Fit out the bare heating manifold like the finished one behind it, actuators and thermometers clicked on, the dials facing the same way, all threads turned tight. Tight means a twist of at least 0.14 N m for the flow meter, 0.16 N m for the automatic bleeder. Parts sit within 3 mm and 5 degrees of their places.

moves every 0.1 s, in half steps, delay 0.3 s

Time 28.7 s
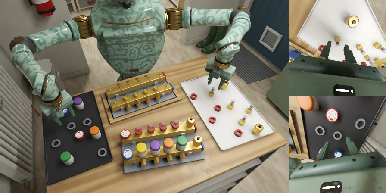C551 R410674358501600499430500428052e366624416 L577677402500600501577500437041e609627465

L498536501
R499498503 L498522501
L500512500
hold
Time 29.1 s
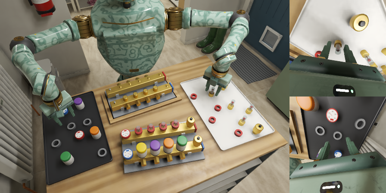C551 R410674358501600500430500428052e366624416 L576689402499600502578501437041e609631465

hold
L501498502500500500460
hold
hold
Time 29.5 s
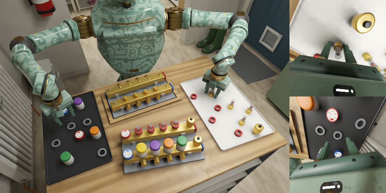C551 R410674358501600499430500428052e366624416 L576692402499600501578501437041e609632465

hold
L498498501
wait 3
L494482501500498500500
L486464502500494500500
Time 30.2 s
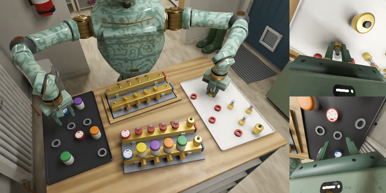C551 R410674358501600500430500428052e366624416 L576692402499600501578501437024e609632465

L463450502500490500500
L437444503500484500500e486462471
L413448503500478500500
L394454506500474500500
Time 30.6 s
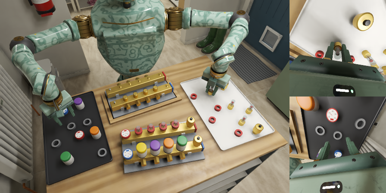C551 R410674358501600500430500428052e366624416 L574687402499600501579501439024e609631464

L386462507500472500500
L384468506501468502500
L381474505501466502500
L381478505501466502500
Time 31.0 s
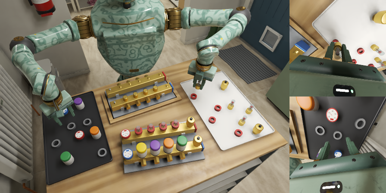C551 R410674358501600500430500428052e366624416 L558678402500600501587500451024e605622456

L382480507501464502500
L382482507501462502500
L379484506499462503500
L376486505499464503500
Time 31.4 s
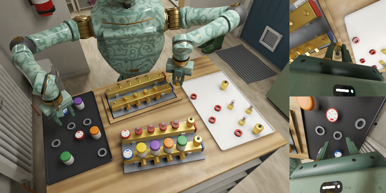C551 R410674358501600500430500428052e366624416 L531672403501600501597499476024e593611442

L376488505499466503500
L378488505498466501500
L379488506499468503500
L379490506499472503500
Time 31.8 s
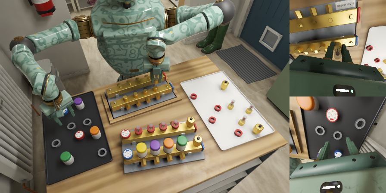C551 R410674358501600500430500428052e366624416 L509669404501600502600499500024e573600431

L385492506499476503500
L396496505499480503500
L418504504499486503500
L439512502501490502500
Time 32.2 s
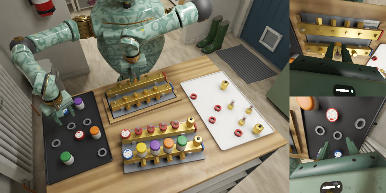C551 R410674358501600500430500428052e366624416 L484667405501600501597498523024e550593425

L467520500
L488524499
L498522501
L501514502498500501500
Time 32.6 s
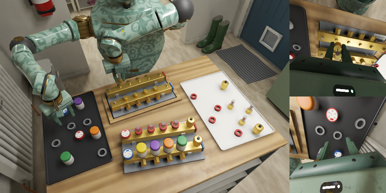C551 R410674358501600499430500428052e366624416 L465668406501600502594498535024e532593424

L501508502
hold
hold
hold
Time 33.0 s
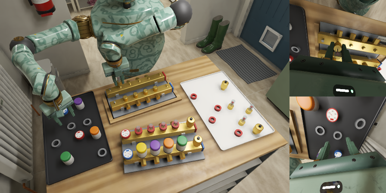C551 R410674358501600500430500428052e366624416 L465672406501600501594499535024e530595422

L501504502
L501508502
L501514502498500501500
L500516500
L500516500
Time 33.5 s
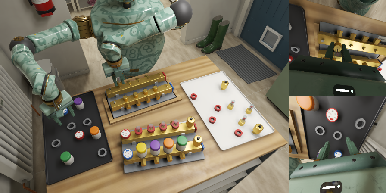C551 R410674358501600499430500428052e366624416 L465673406501600501594499535024e531595422

L501512502
hold
hold
L501502502500548500500
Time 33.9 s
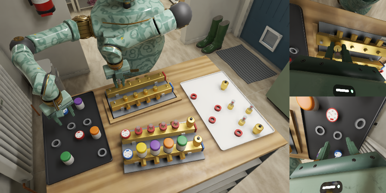C551 R410674358501600500430500428052e366624416 L465677406500600500594500535024e530597421

L501502502500598500500
L501502502500620500500
L501502502500622500500
L501502502500622500500
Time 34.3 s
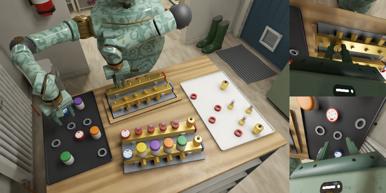C551 R410674358501600499430500428052e366624416 L465677406501600500597499523024e531598420

L501502502500624500500
L501500502500624500500
L499500503500624500500
L499500503500622500500
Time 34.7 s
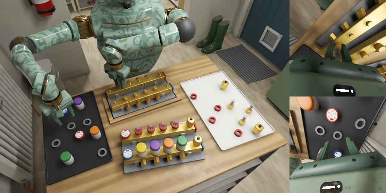C551 R410674358501600499430500428052e366624416 L465677406500600500580500441024e535610415

L499500503500622500500
L499500503500624500500
L498500501498624501500e494562492
L498500501498624501500
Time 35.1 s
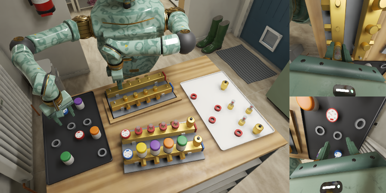C551 R410674358501600500430500428052e366624416 L465677405501600501515500401024e536621411

L498500501500622500500
L497500504500622500500e488556499
L497500504501622502500
L497500504501624502500
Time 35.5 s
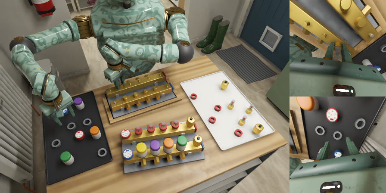C551 R410674358501600499430500428052e366624416 L465677405501600500432501426024e535632410

L497500504498624501500e494522501
L497500504498624501500e498506501
L497498504500624500500e498502501
L497498504500624500500e498502501
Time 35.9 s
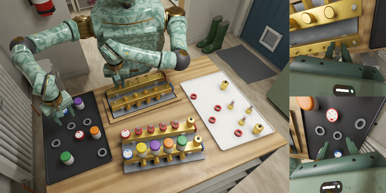C551 R410674358501600500430500428052e366624416 L465678405501600500401501517024e533643410

L497500504500614500514e500500500
L497498504500574500500
hold
hold
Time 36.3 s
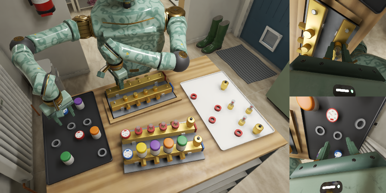C551 R410674358501600500430500428052e366624416 L465678405501600500451501587024e533644410

L501500502500492500500
L501498502500452500500
L503496501500406500500
L503496501500382500500
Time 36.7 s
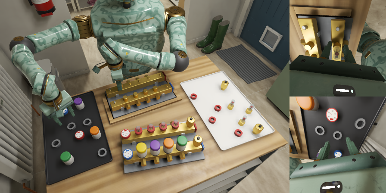C551 R410674358501600500430500428052e366624416 L464678406501600500482501598038e532644410

L501498502501380502500
L500500500500380500500
L500500500500380500500
L501498502500378500500
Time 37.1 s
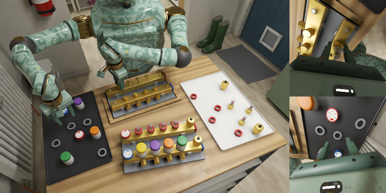C551 R410674358501600500430500428052e366624416 L465677406501600500432501573038e534636410

L501498502501378502500e502452508
L501498502501378502500
L500500500500380500500
L500498500500380500500
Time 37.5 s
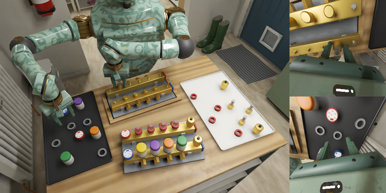C551 R410674358501600500430500428052e366624416 L465678406501600500400501493038e536624411

L501498502500380500500
L501498502500380500500
L500500500500378500500
L500500500500378500500
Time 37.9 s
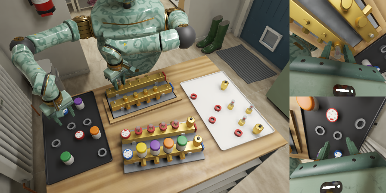C551 R410674358501600500430500428052e366624416 L465677405501600500443500418038e535613413

L501498502501380502500
L501498502501380502500e478446533
L503498501500378500500e478456528
L500498500500378500500e487478515
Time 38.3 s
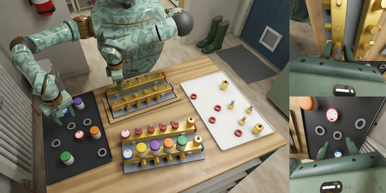C551 R410674358501600500430500428052e366624416 L465678405501600500517500401038e532602418

L500498500500380500500e497496504
L502500499500380500500e499498503
L501498502500386500462e500500500
L499498503500428500500
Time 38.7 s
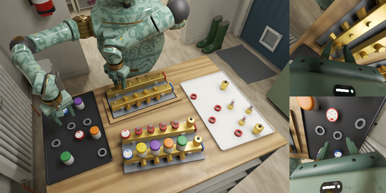C551 R410674358501600499430500428052e366623416 L465677406501600500592500461038e528593423

L501498502500472500500
hold
hold
hold
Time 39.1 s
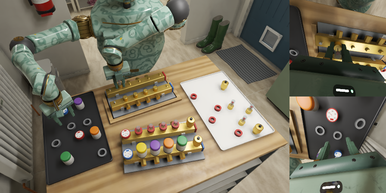C551 R410674358501600499430500428052e366624416 L465677405501600501594499534024e528593424

hold
L499498503500550500500
L499498503500600500500
L499498503501620502500
L499498503501622502500
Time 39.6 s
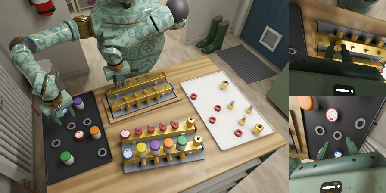C551 R410674358501600500430500428052e366624416 L465677405501600500594499533024e528593424

L500498504500622500500
L500498504500622500500
L500498504500622500500
L500498504500622500500
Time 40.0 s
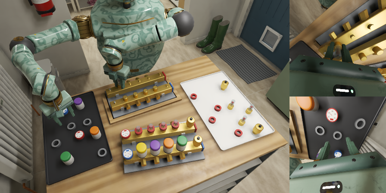C551 R410674358501600500430500428052e366624416 L465678405501600500586499449024e533603418

L500498504502622499500
L500498504502620499500
L499498503500620500500
L499498503500622500500e499562489
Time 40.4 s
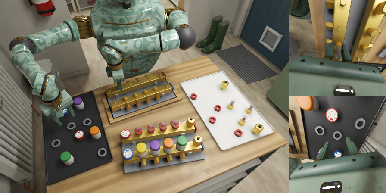C551 R410674358501600500430500428052e366624416 L465678405501600500514500401024e536615413

L499498503500622500500
L499498503501622502500
L499498503500620500500
L499496503500622500500e488554499
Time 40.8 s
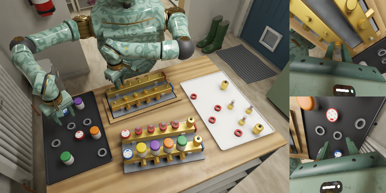C551 R410674358501600499430500428052e366624416 L465678406501600500432501427024e536626410

L499496503500622500500
L498496501501620502500
L498496501501622502500e494520501
L496496502498622501500e496506500
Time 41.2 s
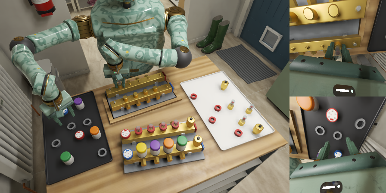C551 R410674358501600500430500428052e366624416 L465678406501600500400501507024e534638409

L496496502498622501500e498500501
L496496502500614500514e500496500
L496496502500572500500
Le502494499
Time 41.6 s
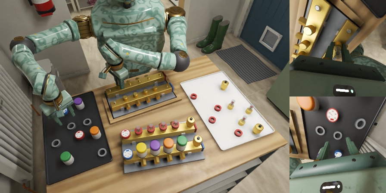C551 R410674358501600500430500428052e366624416 L465678405501600500433501575024e533643410

L496496502501504502500
hold
L497498504500500500500
L499500503500492500500
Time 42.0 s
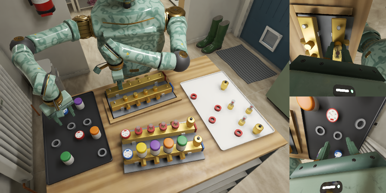C551 R410674358501600500430500428052e366624416 L465678405501600500482500598024e533643410

L501500502500450500500
L501498502500404500500
L501498502500382500500
L501498502500380500500
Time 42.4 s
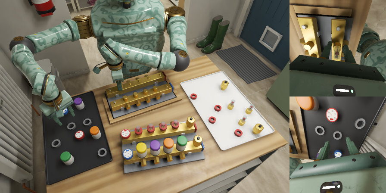C551 R410674358501600500430500428052e366624416 L465678406501600500476500597038e533643410

L500500500500380500500e506448504
L501500502500378500500
L501498502500378500500
L501498502500380500500
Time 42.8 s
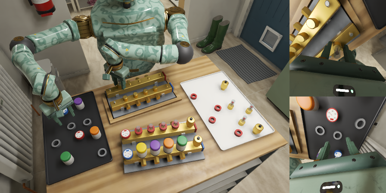C551 R410674358501600500430500428052e366624416 L465678406501600500417501556038e535632410

L500498500500380500500
L500498500500378500500
L500498500500378500500
L501500502500380500500
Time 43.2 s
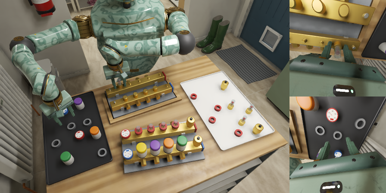C551 R410674358501600500430500428052e366624416 L465678406501600500408501461038e536621411

L501500502500380500500
L501498502500380500500
L500498500500378500500
L501498502500378500500
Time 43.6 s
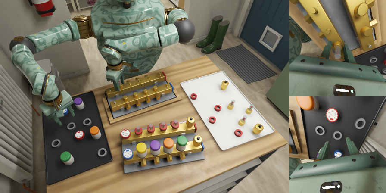C551 R410674358501600500430500428052e366624416 L465678406501600500473501404038e534609415

L501498502500380500500
L501498502498380501500e483462526
L500498500498380501500e493480514
L502498499501378502500e499496503
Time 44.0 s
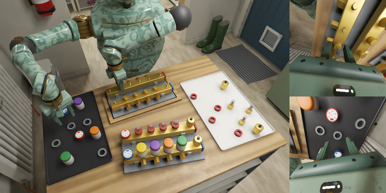C551 R410674358501600500430500428052e366624416 L465678406501600501558500419038e530598420

L500500500501378502500e504502498
L501500502500386500462e504502498
L501498502500428500500
hold
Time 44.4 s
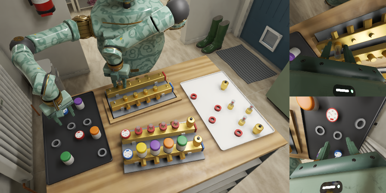C551 R410674358501600500430500428052e366624416 L465678405500600500600500494038e528593424

hold
hold
L501498502500500500500
hold
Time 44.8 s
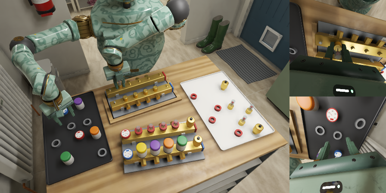C551 R410674358501600500430500428052e366624416 L465678405501600500593499536024e528593424

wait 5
L502498504500550500500
L500498504500600500500
L500498504500620500500
L500498504500622500500
L500498504500622500500
L500498504500622500500
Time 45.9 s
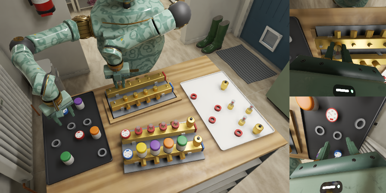C551 R410674358501600500430500428052e366624416 L465678405501600500600499502024e530597421

L500498504500622500500
L500498504500624500500
L500496504500624500500
L500496504500622500500
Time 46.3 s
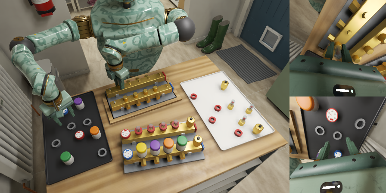C551 R410674358501600500430500428052e366624416 L465678405500600500565500424024e535609415

L502496504500622500500
L502496504500622500500
L502496504500624500500e494556492
L499496503500622500500
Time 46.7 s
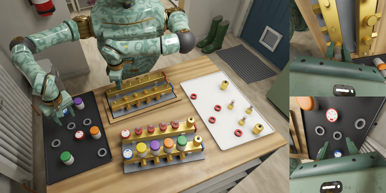C551 R410674358501600500430500428052e366624416 L465678405500600500493500400024e536620411

L499496503500622500500
L499496503500622500500e490554498
L499496503500622500500
L499496503501620502500
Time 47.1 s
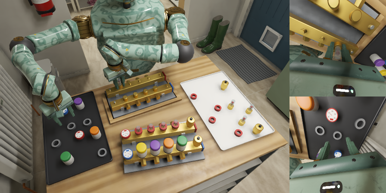C551 R410674358501600500430500428052e366624416 L465678406501600500412501453024e536632410

L499496503501622502500e492526502
L499496503499622503500e498506501
L497496504498622501500e498502501
L497496504500614500514e498502501
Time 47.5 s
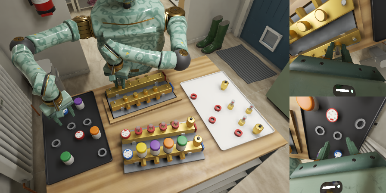C551 R410674358501600500430500428052e366624416 L465678406501600500408501539024e533642410

L497496504500572500500
L499496503500528500500
hold
L500500500500492500500
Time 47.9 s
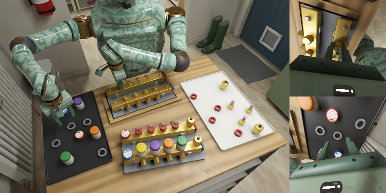C551 R410674358501600500430500428052e366624416 L465678406501600500470500595032e533644410

L500500500500452500500
L501498502500410500500
L501498502500390500500
L501498502500388500500
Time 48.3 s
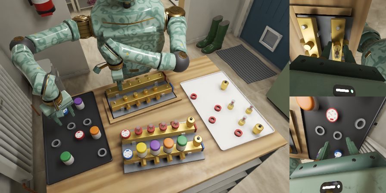C551 R410674358501600500430500428052e366624416 L465678406501600500481500598038e533644410

L500498500500386500500
L500498500500386500500
L501500502500386500500e504456505
L501500502500388500500
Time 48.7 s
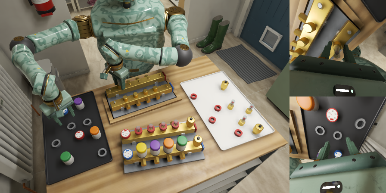C551 R410674358501600500430500428052e366624416 L465678406501600500420501560038e535634410

L501498502500388500500
L500496500500386500500
L501498502500386500500
L501500502500388500500
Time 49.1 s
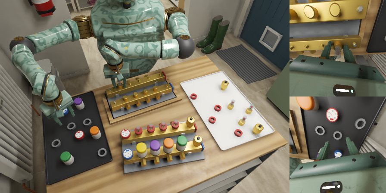C551 R410674358501600500430500428052e366624416 L465678406501600500402501482038e536624411

L501500502500388500500
L500498500500386500500
L500498500500386500500
L500498500500388500500
